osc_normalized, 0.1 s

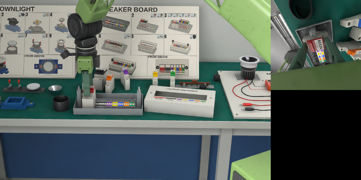R 932 256 59, 0 0 -100, 88 -48 0, 55. Base. Camera -426 755 744, 81 -41 -43, -45 -89 0

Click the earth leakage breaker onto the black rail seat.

[0.010, -0.011, 0.079, 0.000, 0.000, 0.000, -0.06, 0.000, 0.000, 0.000]
